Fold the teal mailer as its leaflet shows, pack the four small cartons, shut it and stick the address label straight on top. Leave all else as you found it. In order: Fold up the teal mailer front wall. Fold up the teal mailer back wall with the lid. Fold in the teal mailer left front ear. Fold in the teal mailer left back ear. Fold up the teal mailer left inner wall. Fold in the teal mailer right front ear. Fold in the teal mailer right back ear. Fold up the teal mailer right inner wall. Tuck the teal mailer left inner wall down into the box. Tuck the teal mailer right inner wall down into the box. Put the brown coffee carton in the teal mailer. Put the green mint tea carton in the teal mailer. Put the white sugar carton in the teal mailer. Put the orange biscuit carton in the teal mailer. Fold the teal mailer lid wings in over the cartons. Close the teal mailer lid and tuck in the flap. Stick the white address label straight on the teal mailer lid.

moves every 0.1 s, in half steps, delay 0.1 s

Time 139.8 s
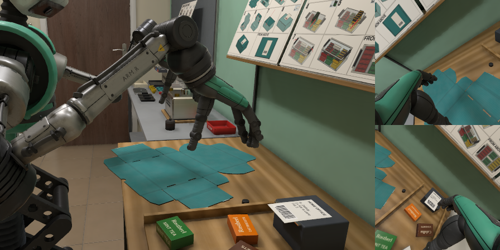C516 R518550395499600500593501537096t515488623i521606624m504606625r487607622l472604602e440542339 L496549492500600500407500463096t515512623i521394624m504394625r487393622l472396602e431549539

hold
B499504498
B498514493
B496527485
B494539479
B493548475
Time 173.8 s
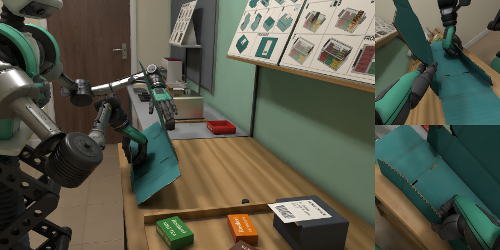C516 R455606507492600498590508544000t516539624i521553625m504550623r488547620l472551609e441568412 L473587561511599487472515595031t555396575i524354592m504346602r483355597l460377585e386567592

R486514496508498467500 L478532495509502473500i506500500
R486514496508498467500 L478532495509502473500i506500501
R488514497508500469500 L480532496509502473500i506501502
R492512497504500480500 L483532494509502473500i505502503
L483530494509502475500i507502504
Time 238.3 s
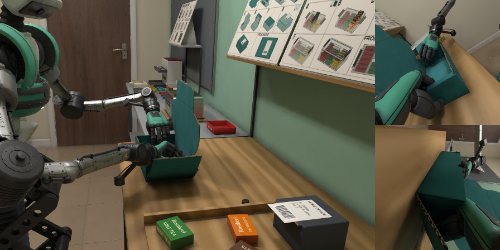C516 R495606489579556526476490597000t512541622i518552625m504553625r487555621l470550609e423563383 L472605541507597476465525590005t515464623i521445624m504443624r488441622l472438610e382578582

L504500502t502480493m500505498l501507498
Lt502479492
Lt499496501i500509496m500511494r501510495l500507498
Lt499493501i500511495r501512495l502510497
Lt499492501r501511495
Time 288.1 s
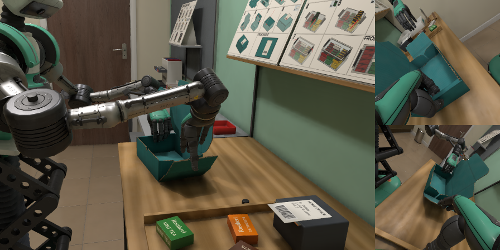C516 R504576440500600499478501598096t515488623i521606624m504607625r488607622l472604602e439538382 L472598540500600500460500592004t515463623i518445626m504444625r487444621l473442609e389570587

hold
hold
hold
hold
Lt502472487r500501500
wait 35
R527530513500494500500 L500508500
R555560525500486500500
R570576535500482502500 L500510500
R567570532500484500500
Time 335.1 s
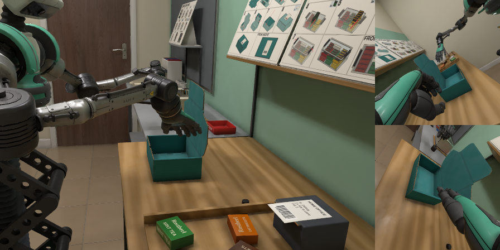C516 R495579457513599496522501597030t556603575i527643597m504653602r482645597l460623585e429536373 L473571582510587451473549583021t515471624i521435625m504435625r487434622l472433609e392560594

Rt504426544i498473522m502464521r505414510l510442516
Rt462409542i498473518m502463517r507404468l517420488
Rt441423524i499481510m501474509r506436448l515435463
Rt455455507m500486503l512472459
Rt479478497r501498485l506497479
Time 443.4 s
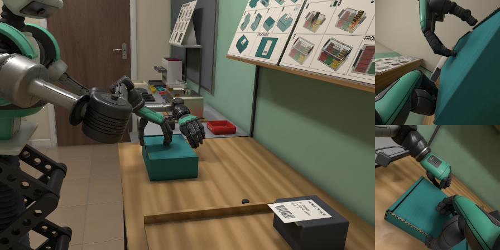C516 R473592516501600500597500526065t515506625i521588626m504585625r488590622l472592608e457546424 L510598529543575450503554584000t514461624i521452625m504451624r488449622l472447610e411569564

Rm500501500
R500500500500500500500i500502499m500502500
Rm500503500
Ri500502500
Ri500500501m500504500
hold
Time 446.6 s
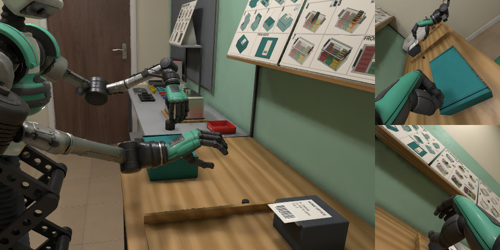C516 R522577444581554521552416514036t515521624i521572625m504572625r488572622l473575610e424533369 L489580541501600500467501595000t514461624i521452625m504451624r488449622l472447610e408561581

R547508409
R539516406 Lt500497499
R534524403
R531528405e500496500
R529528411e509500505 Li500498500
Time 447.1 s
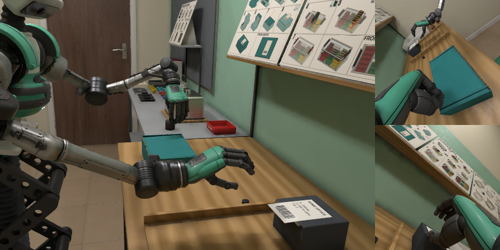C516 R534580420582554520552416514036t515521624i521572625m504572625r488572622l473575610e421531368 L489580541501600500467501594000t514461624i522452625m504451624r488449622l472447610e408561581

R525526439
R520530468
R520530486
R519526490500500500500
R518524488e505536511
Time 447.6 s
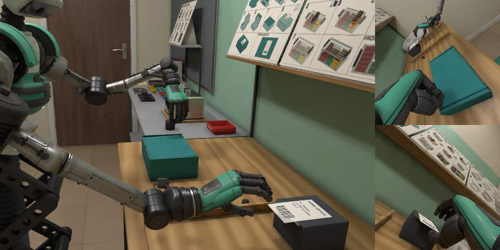C516 R540588406581554521552416514036t515521624i521572625m504572625r488572622l473575610e425533370 L489580541501600500467501595000t514461624i522452625m504451624r488449622l472447610e407561581

R509516489e495532505 Li500498500
R501510492 Li500498500
hold
hold
Lt501496499
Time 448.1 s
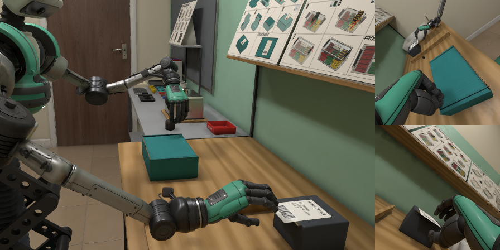C516 R542592404581554521552416514036t515521624i521572625m504572625r488572622l473575610e425538372 L489580541501600500467501595000t514461624i521452625m504451624r488449622l472447610e407561581

hold
R500498502
R502498502
hold
hold
hold
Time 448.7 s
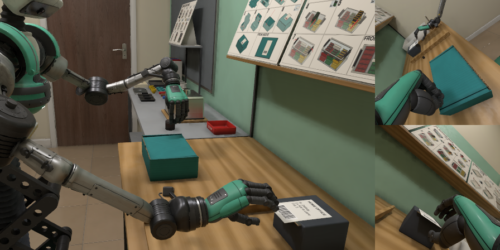C516 R543592405582554521552416514036t515521624i521572625m504572625r488572622l473575610e425538372 L489580541501600500467501595000t514461624i521452625m504451624r488449622l472447610e407561581

R516502504499500508500
R531502508496500514500 Lt501497499
R541500511496500518500
R539500511496500518500
R533500510497502512500e516514514
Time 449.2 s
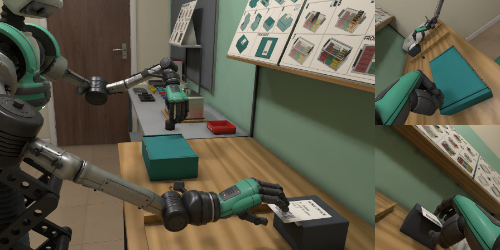C516 R549593406576562519560422516036t515521624i521572625m504572625r488572622l473575610e428539373 L489580541501600500467501595000t514461624i521452625m504451624r488449622l472447610e407561581

R527500507e512518516
R516504504e507514511
hold
hold
R498498500500500500500
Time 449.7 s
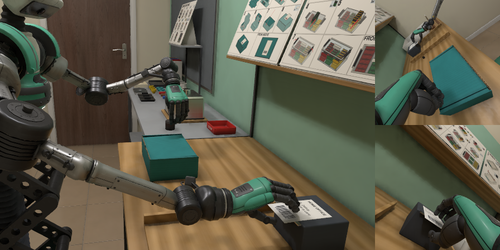C516 R554593408574565518563424516036t515521624i521572625m504572625r488572622l473575610e431542377 L489580541501600500467501595000t514461624i521452625m504451624r488449622l472447610e408561581

Rt500503500i500498500m500498500r500497500l500498500
Rt500505500i500495500m500496500r500495500l500496500
Rt500505500r500495500
Rt500505500i500495500m500496500r500495500l500496500
R500498500t500504500i500495500m500496500r500495500l500495500
Rt500504500i500495500m500496500r500495500l500495500
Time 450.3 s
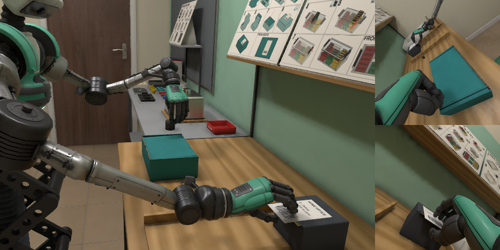C516 R554593408574565518563424516025t515527624i521566625m504567625r488566622l472570610e431542376 L489580541501600500467501595000t514461624i521452625m504451624r488449622l472447610e408561581

Rt500504500i500495500m500496500r500495500l500494500
Rt500504500i500495500m500496500r500495500l500494500
Rt500504500i500495500m500496500r500495500l500494500
Rt500504500i500495500m500496500r500495500l500494500
Rt500504500i500495500m500496500r500495500l500494500
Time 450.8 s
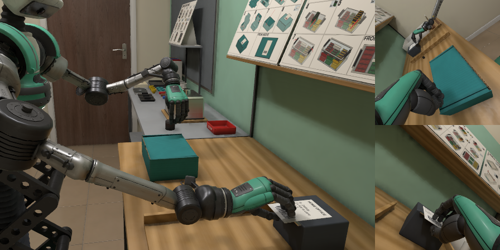C516 R554593408574565518563424516012t515533624i521559625m504561625r488558622l472561610e431542376 L489580541501600500467501595000t514461624i521452625m504451624r488449622l472447610e408561581

Rt500504500i500495500m500496500r500495500l500494500
Rt500505500i500499500m500496500r500495500l500495500
Rt500505500i500500499m500496500
Rt500501499m500496500r500499500
Rt500505498i500495499m500500499r500498499l501498500
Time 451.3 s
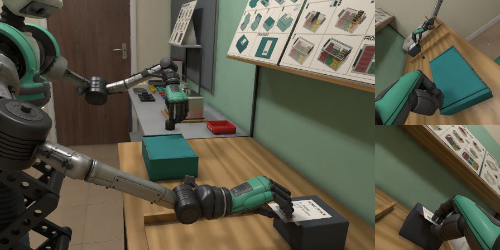C516 R553593408574565518563424516006t515535625i521557626m504557626r487553623l472553610e431542376 L489580541501600500467501595000t514461624i521452625m504451624r488449622l472447610e408561581

Rt501509497i500494499m500499499r500497499
Rr500498499
hold
Ri499495498r501496498
Rt501507498i499493498m500498499
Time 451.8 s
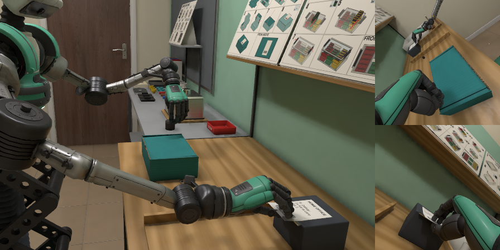C516 R553592408574565518563424516002t515538624i521555626m504556625r487553622l473552610e431542376 L489580541501600500467501595000t514461624i521452625m504451624r488449622l472447610e408561581

Rt501508497
Rt501509497i499492497
Rt501510497m500498499
Rt501508498
hold
hold
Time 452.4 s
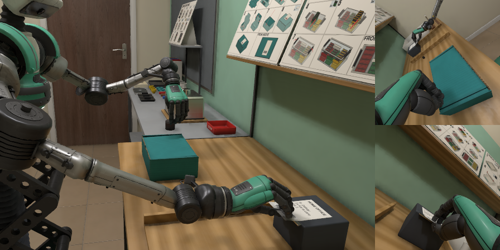C516 R554592408574565518562424516000t515540624i521554625m504555624r488553622l473552610e431542376 L489580541501600500467501595000t514461624i521452625m504451624r488449622l472447610e408561581

hold
hold
hold
hold
R496504498
R490500497
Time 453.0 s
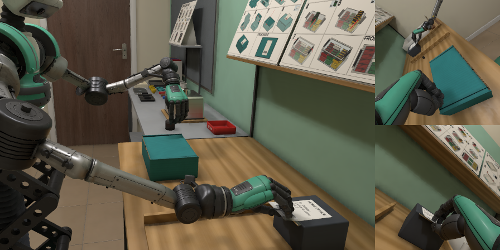C516 R554592408574565518562424516000t515540624i521554625m504555624r488553622l473552610e431542376 L489580541501600500467501595000t514461624i521452625m504451624r488449622l472447610e408561581

R485496494
R479492493
R467486492t500507498i500490497m500497500
R461478489
R461476489i500493498m500499500
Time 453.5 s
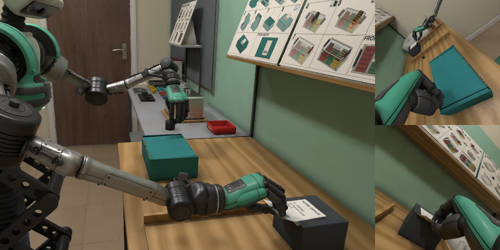C516 R549590406574565518563424516000t515540624i521552625m504554624r488551621l473552610e427539373 L489580541501600500467501595000t514461624i521452625m504451624r488449622l472447610e408561581

R461474491t501508497i499494497m500498498r500501500l500499499
R455456491503498492500r500501500
R451438488504498484500t501509497i499493498m500496499l500498500
R463426490504500482500
R480426496506500483500
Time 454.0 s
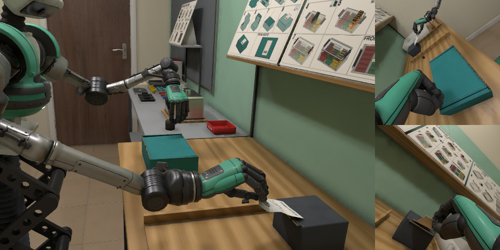C516 R538578403578560519558420515000t515541624i521551625m504554624r488550621l473550609e418530366 L489580541501600500467501595000t514461624i521452625m504451624r488449622l472447610e408561581

R492452499
R498482500
R500498500500500498500
hold
hold
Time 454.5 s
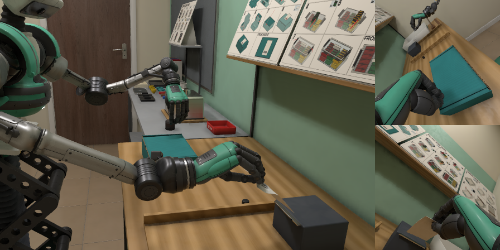C516 R536570403582554520552416513000t515540624i521551625m504553625r488550621l473549609e415525364 L489580541501600500467501595000t514461624i521452625m504451624r488449622l472447610e408561581

R479498538
R459498576
R447496594
R447496592
R447496592500498500500
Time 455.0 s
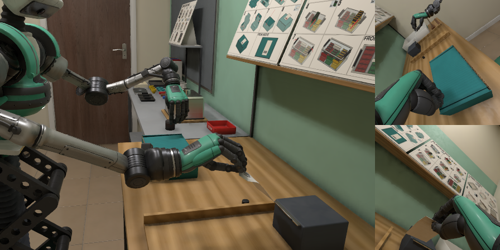C516 R528569417582554520552416513000t515540624i521551625m504553625r488550621l473549609e414524364 L489580541501600500467501595000t514461624i521452625m504451624r488449622l472447610e408561581

R449498593
R449498593
R447496592
R447496594
R447496592
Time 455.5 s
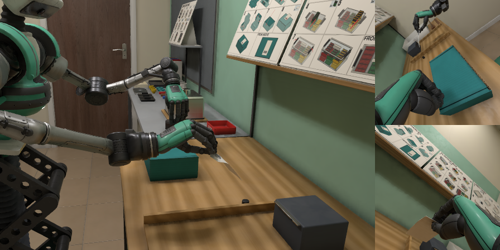C516 R514568441582554520552416513000t515540624i521551625m504553625r488550621l473549609e415527365 L489580541501600500467501595000t514461624i521452625m504451624r488449622l472447610e408561581

R449498593 Lt501496499
R449498593e537544527 Li500499500
R447498592
R447496594
R447498594500498502500
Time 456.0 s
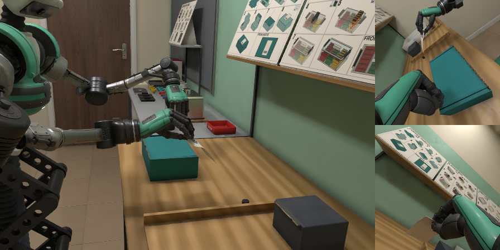C516 R502567462582553521552415513000t515540624i521551625m504553625r488550621l473549609e424538371 L489580541501600500467501595000t514461624i521452625m504451624r488449622l472447610e408561581

R450498595
R454498595
R458500598e541568581
R464502600e540562591
R468502603e535558599 Lt501497499
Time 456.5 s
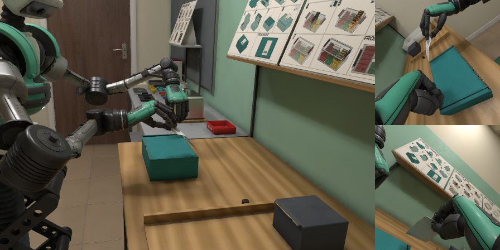C516 R488567489582554521552416513000t515540624i521551625m504553625r488550621l473549609e434556387 L489580541501600500467500595000t514461624i521452625m504451624r488449622l472447610e408561581

R472504603498498500500e528554604 Li501498500
R474504598e520544599
R483504562e511524564
R493500523 Li500498500
hold
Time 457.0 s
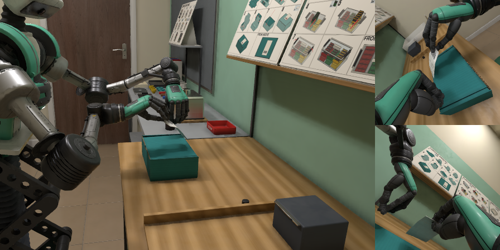C516 R482568511582554521552416514000t515540624i521551625m504553625r488550621l473549609e440568411 L489580542501600500467501595000t514461624i522452625m504451624r488449622l472447610e408561581

Rt501509497m500497498r500501500
hold
hold
R498506500502502500500
R498512500506506501500
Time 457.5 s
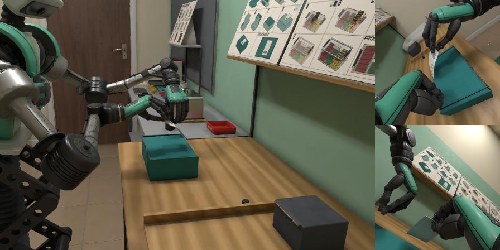C516 R482568510582554521552416514000t515540624i521551625m504553624r488551621l473549609e440568411 L489580541501600500467501595000t514461624i521452625m504451624r488449622l472447610e407561581

R496514502506508501500
R496514502506508503500
R498516502506508503500
R498514502506508503500
R498508502
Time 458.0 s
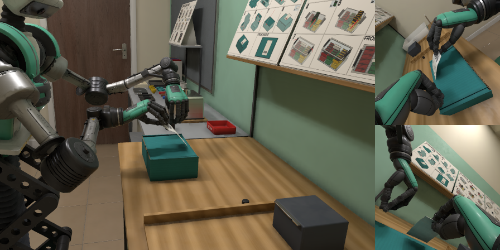C516 R482572510582554519554416506000t515540624i521551625m504553624r488551621l473549609e438571414 L489580541501600500467501595000t514461624i521452625m504451624r488449622l472447610e407561581

hold
hold
hold
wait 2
R498498498
Lt500497499
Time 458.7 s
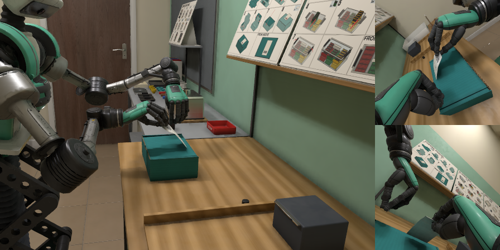C516 R482573511582554518555416505000t515540624i521551625m504553624r488551621l473549609e438572415 L489580541501600500467501595000t514461624i521452625m504451624r488449622l472447610e407561581

hold
R500500500
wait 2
R500504500500496500500
R500508500500494500500
R500512500
